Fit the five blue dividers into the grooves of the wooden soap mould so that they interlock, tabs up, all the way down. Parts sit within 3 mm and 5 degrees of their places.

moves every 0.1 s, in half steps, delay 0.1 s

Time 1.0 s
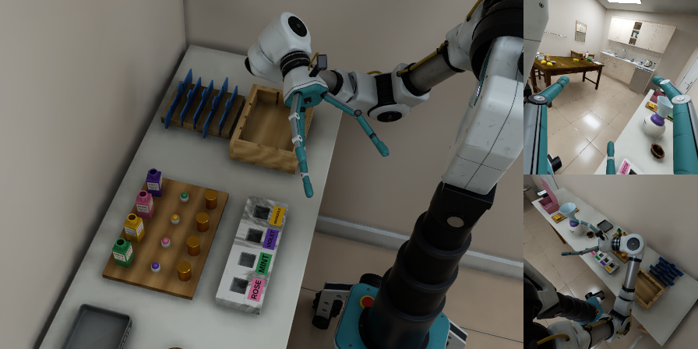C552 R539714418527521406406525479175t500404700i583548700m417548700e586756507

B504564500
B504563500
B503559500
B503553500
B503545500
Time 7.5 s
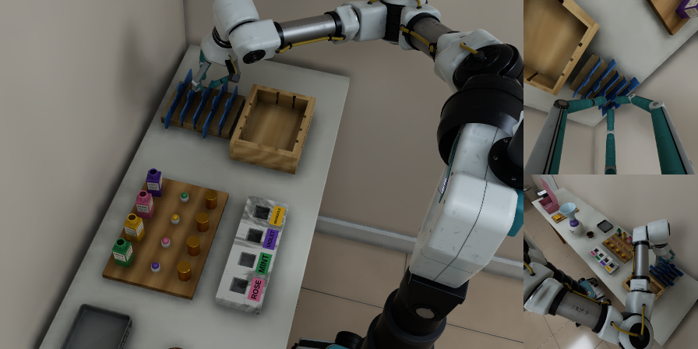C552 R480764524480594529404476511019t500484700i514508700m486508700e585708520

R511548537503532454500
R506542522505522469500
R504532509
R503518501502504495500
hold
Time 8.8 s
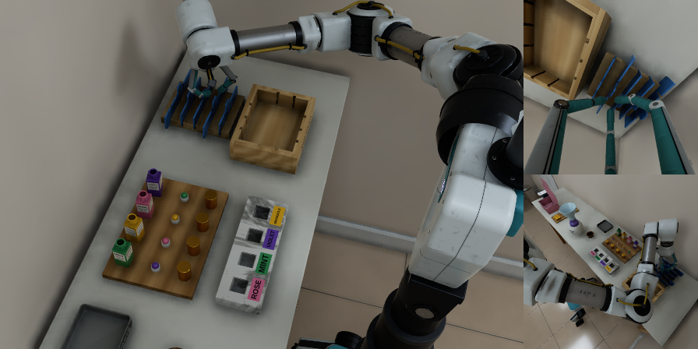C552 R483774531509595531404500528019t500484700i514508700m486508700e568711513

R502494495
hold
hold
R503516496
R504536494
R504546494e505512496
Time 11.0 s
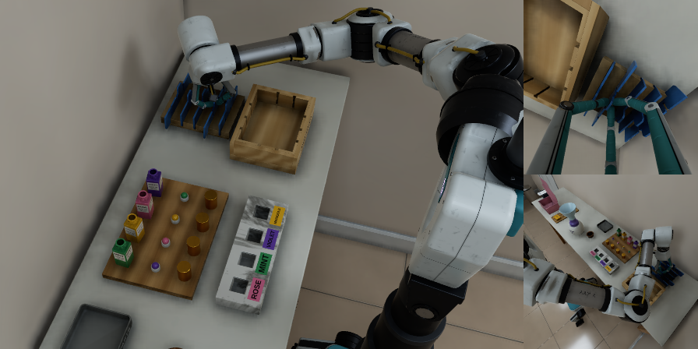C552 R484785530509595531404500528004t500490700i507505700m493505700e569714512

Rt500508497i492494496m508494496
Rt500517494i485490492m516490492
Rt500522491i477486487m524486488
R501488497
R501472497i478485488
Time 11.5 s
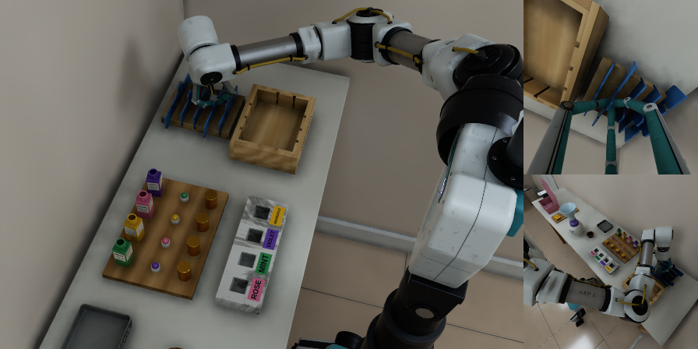C552 R484784530509595531404500528000t500493699i504504699m496504699e569714512

R503444496501496502500t500519492
R507414497500490500500
R521404492500470500500
R536410487502442499500
R550430483502420499500
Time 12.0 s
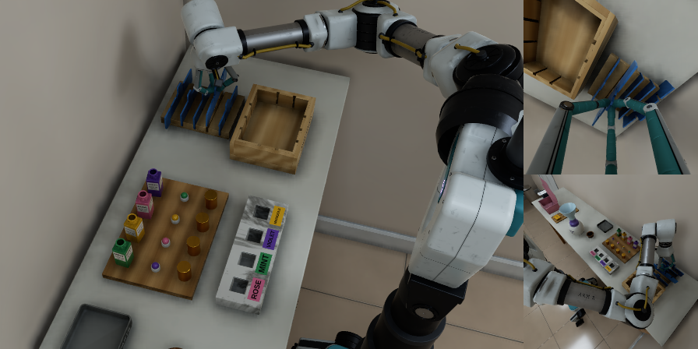C552 R485771530506595532402500518000t500493699i504504699m496504699e571710515

R556448482500408500500
R558462483500404500500e621444540
R558472483499404498500e620438534
R558476481499404498500
R556480482500404500500
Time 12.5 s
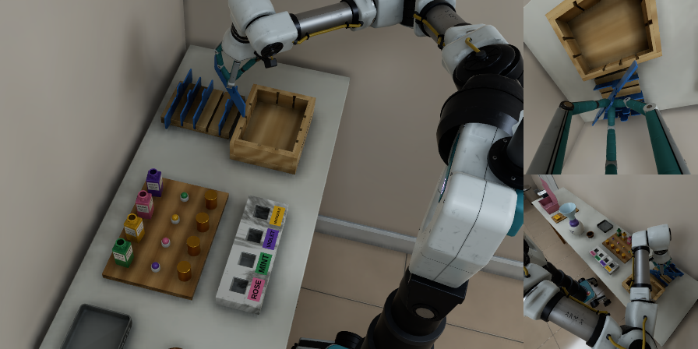C552 R495762527484594529412500453000t500493699i504504699m496504699e594699524

R555482485500402500500
R555484485500402500500
R554486488500402500500
R552488488500402500500
R552490488500402500500
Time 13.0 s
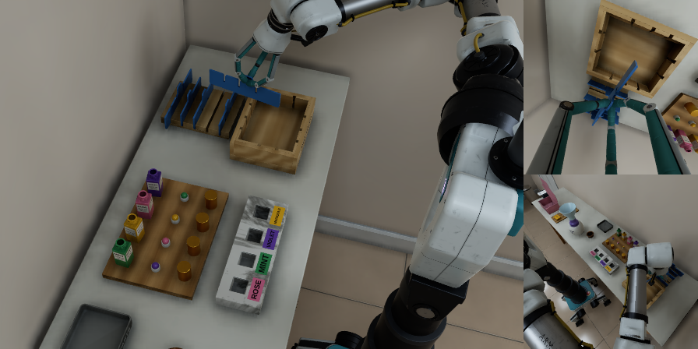C552 R507759523469595509471500404000t500493699i504504699m496504699e621683525

R549490488500402500500
R549494488500402500500
R548496488500402500500
R548498488500402500500
R548498488500402500500
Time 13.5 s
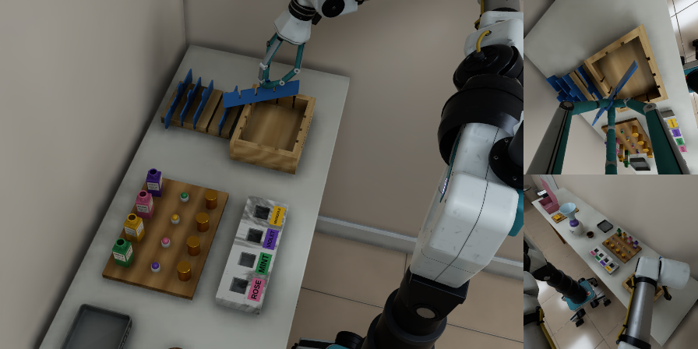C552 R517758520470595488534499406000t500493699i504504699m496504699e629676524

R547500487500402500500
R544504486500402500500
R541508485500406500500
R537512485500414500500
R530522488500434500500
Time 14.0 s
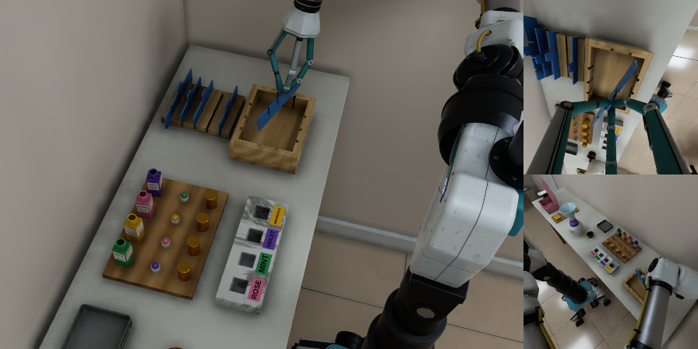C552 R527759516484594471587499450000t500493699i504504699m496504699e629676524

R520536491500458500500
R511544495
R505538496
R501524497
R501510497
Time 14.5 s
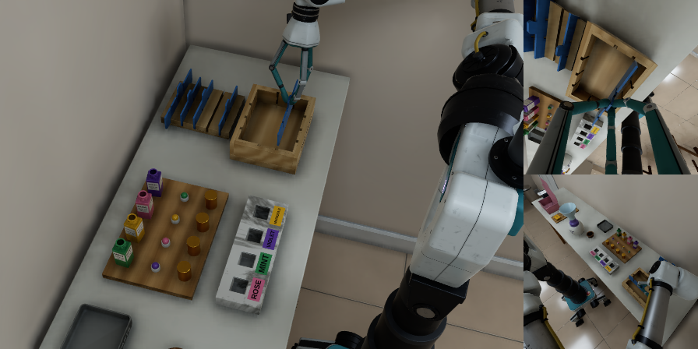C552 R530767515492594468596499473000t500493699i504504699m496504699e626679525

hold
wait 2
R501498497
R502500499500500504500
R503504501499498507500
R503508501
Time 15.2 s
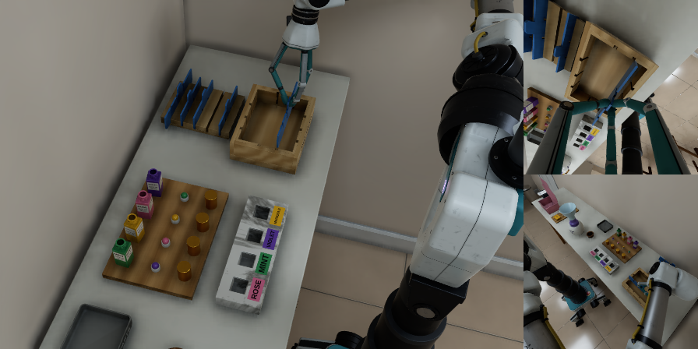C552 R530768515491594468596500473000t500493699i504504699m496504699e626679525

R502510499
R501510497
R500512496
R501512497
R501512497
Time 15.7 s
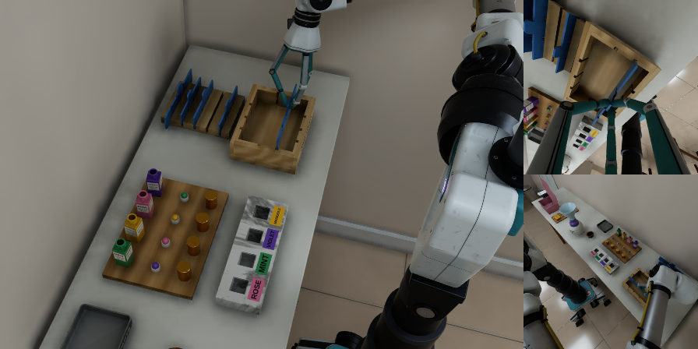C552 R530771516489594467596502474000t500493699i504504699m496504699e626679525

R501512497
R501512497
R501512497
R501512497
R501510497
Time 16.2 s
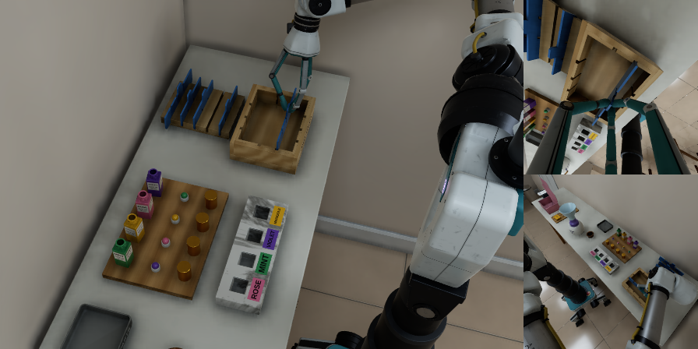C552 R530774516489594467596502474000t500493699i504504699m496504699e626680525

R501510497
R501512497
R501512497
R500512496
R500512496
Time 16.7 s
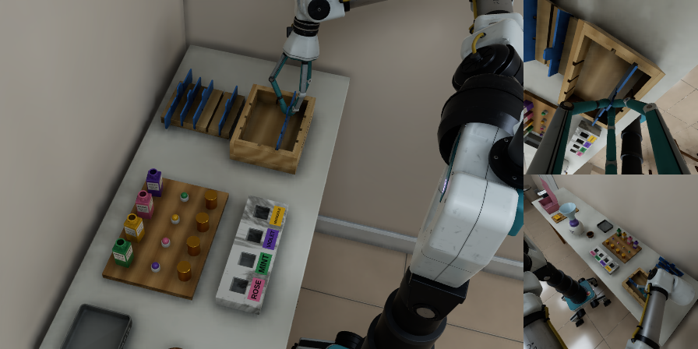C552 R530777516489594467596502474000t500493699i504504699m496504699e625681525

R501512497
R501512497
R501512497
R501510497
R501506497
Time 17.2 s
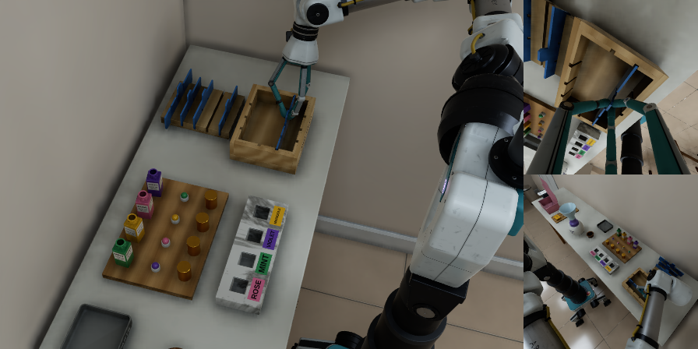C552 R530780516489594467596502474000t500493699i504504699m496504699e625682525

R501502497
Ri478486488
hold
hold
R501498497t500510496i488492494m513492494
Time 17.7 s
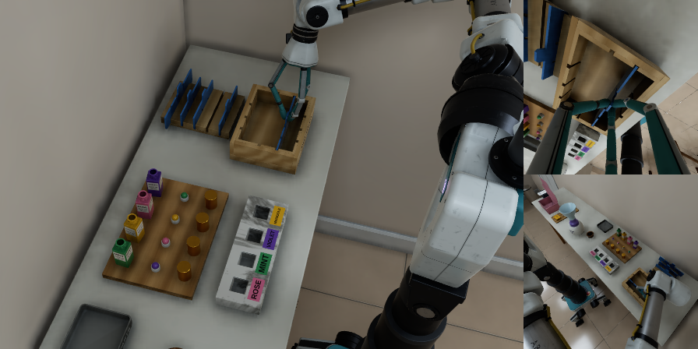C552 R530782516489594467596502474000t500493699i503504699m496504699e624683525

R501500497t500501500i499499500m501499500
R501498497t500499500i501500500m499500500
R501494497t500499500i501501500m499501500
R501482497t500498499i501501499m499501499
R501462497t500498500i502501500m498501500
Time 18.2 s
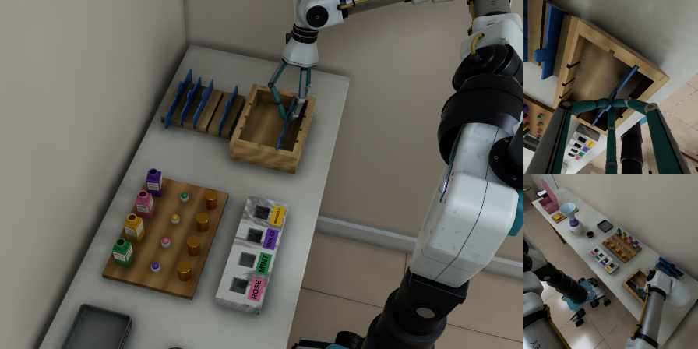C552 R530781516489594467596502474004t500490699i505506700m494506699e624683525

R499432498500502500500t500493500i507503500m493503500
R496412500501508497500i507502500
R476420505503532488500t500496500i506502500
R454444511505558478500i503500500m498500500e466512507
R436468515507576472500
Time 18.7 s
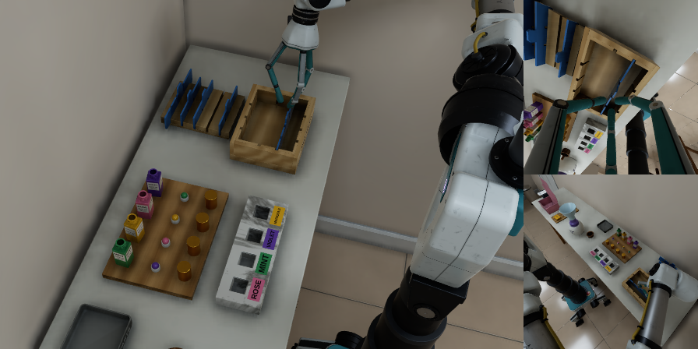C552 R528768517489595470593499464019t500483699i513508699m487509699e626680525

R429480518509586472500m499499500
R430486520511588472500
R432490519512590474500
R430492520514590478500
R429494518515592480500
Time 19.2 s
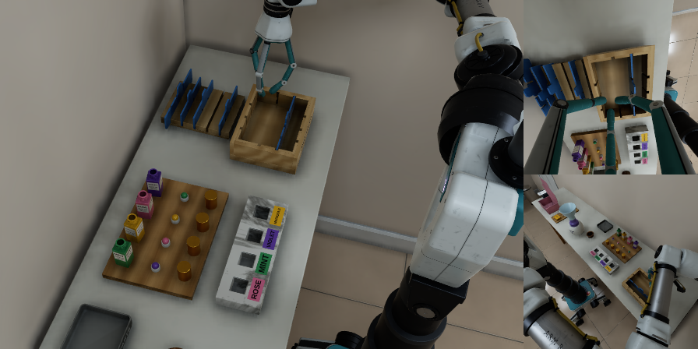C552 R514765522494598482553488416019t500484699i514508699m486508699e612687526

R429494518515592484500
R431496517515592486500e417524493
R432498519516592488500
R432498519517592490500
R430500520519592493500
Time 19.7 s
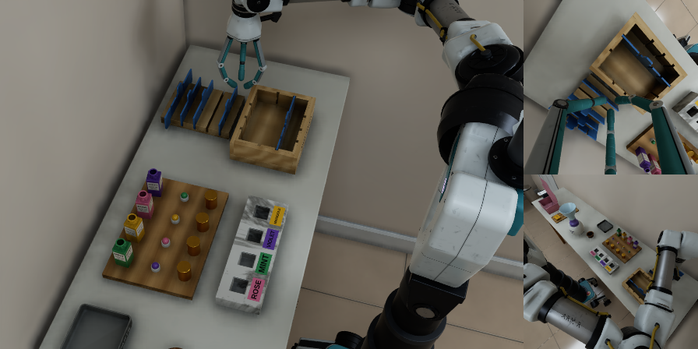C552 R497765528499600497481497402019t500484699i514508699m486508699e590694524

R429500518521594497500
R430502520520594499500
R431504517521592501500
R432506519521592503500
R431508517523590507500
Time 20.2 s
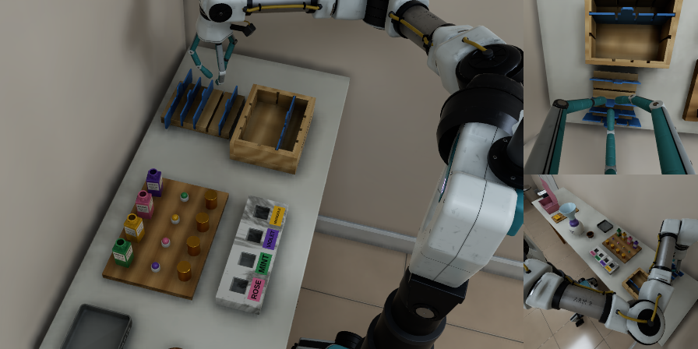C552 R484766533502600509428508431019t500484699i514508699m486508699e576698520

R432510519524590509500e418514462
R432512519526590512500e413512457
R430516520525590515500
R432522519526588517500
R439534516523578516500
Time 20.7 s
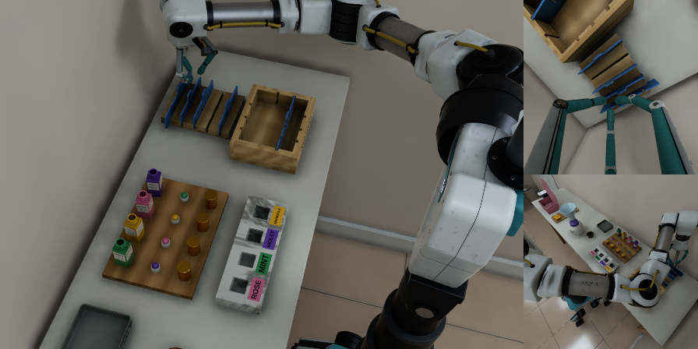C552 R468770540507597524400508499019t500484699i514508699m486508699e554703509

R451540512520564515500
R469540506514540511500
R487532502
R497520499504506503500
R502508499
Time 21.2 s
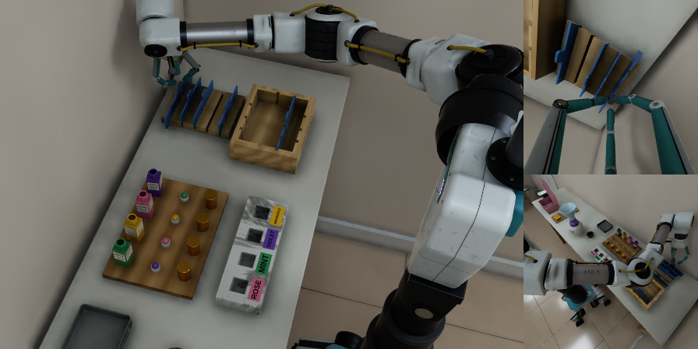C552 R461777542509595531404500528019t500484699i514508699m486508699e545706501

hold
hold
hold
R501516497t500501500i498499500m502499500
R500534496t500504500i496498500m504498500
R500540496
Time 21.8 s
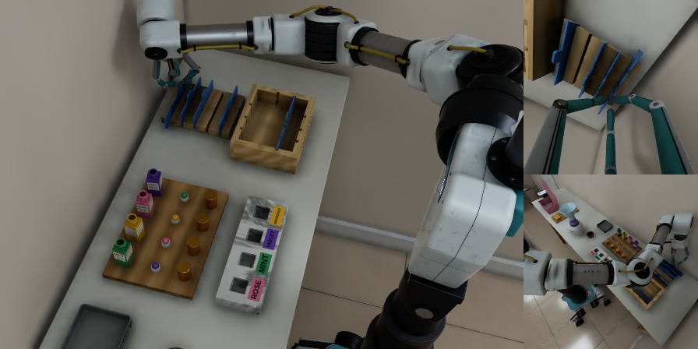C552 R461779542509595531404500528018t500484699i513508699m487507699e544707500

R500532496t500504500i496498500m504498500
R501516497t500504500i496498500m504498500
Ri496498500m504498500
Rt500504500i496497500m504498500
Rt500499500i496497500m499500500
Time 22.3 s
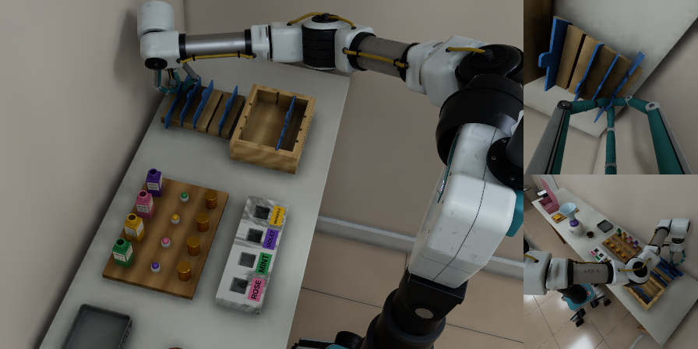C552 R460785542509595531404500528006t500490699i507505699m492505699e544709499

Ri496497500m499500500
Rt500504499i496497498m505497498
Rt500512496i488492494m515491494
R504494498t500519493i480488489m523487489
R504480498t500519492i477486487m523486488
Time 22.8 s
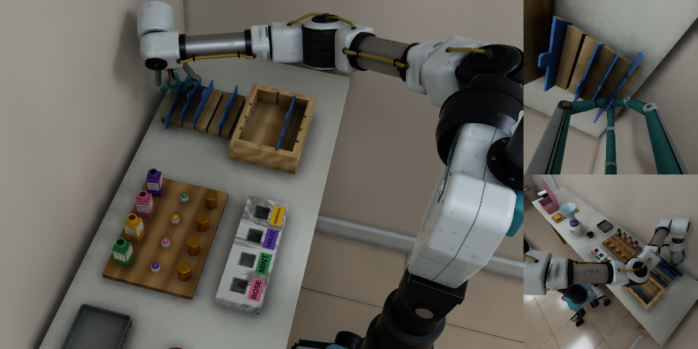C552 R460785542509595531404500528001t500491699i504503699m495503699e544709499

R503458496i478486488
R501422497e501468517
R508394494e511458528
R542386480
R584398462
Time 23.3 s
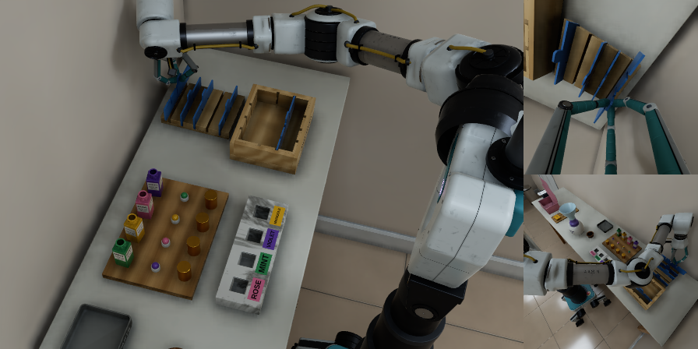C552 R461775542509595531404500528000t500492698i504503699m496503698e545705502

R623422450
R643444443e634494571
R652466438e641480568
R655480435499498498500e641458563
R651492435e632458550
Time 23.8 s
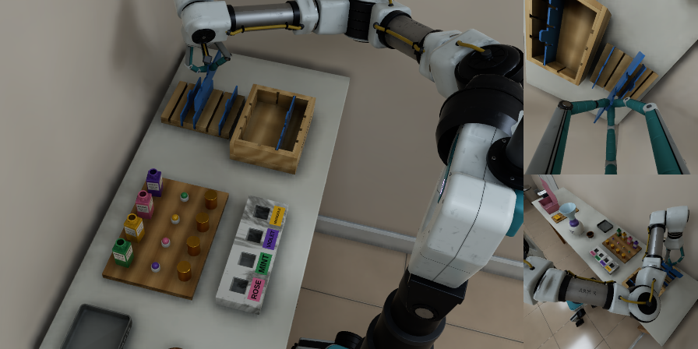C552 R484759533508594532404499528000t500492698i504503699m496503698e569702517

R641500437e621466535
R620508445
R600510454
R574514465
R554518474
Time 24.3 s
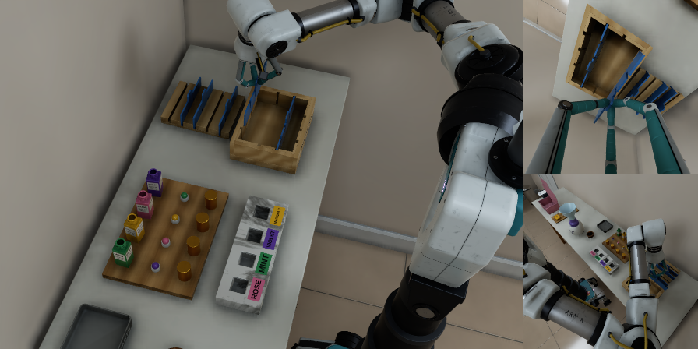C552 R511759522508594532404499527000t500492698i504503699m496503698e593696524

R532532483
R518542491
R506542495
R503532496
hold
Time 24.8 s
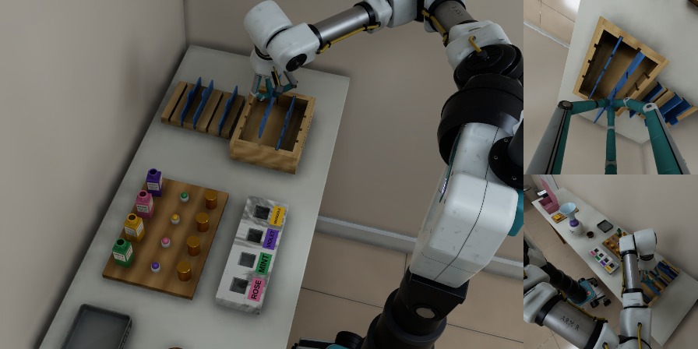C552 R519766519509595531404500527000t500492698i504503699m496503698e599697525

R501506497
hold
hold
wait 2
R500500496499500498500
R497504495
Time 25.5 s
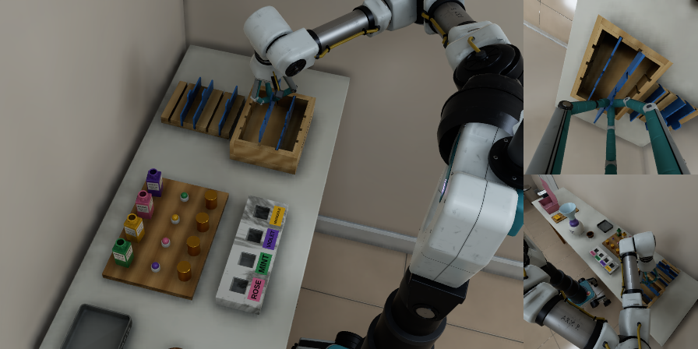C552 R519769519509595531404500527000t500492698i504503699m496503698e599698524

R497506495497498499500
R498508496
R501510497
R501512497
R501512497
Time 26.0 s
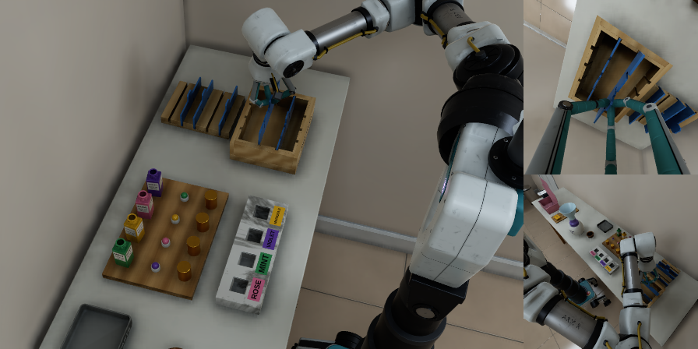C552 R518771518509595530404501526000t500492698i504503699m496503698e599699524

R501512497
R501512497
R501512497
R501512497
R501512497
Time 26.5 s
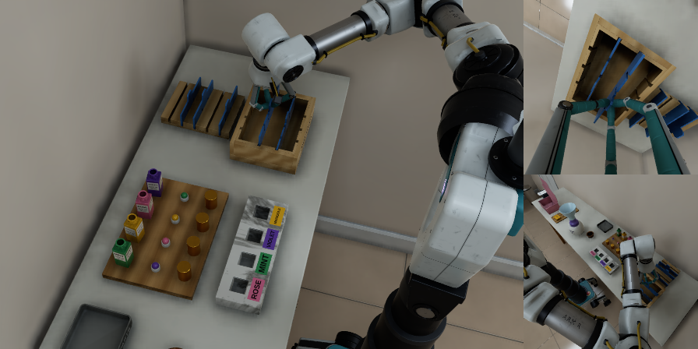C552 R518774518509595530404501526000t500492698i504503699m496503698e599700524

R501512497
R501512497
R500512496
R500510496
R500510496
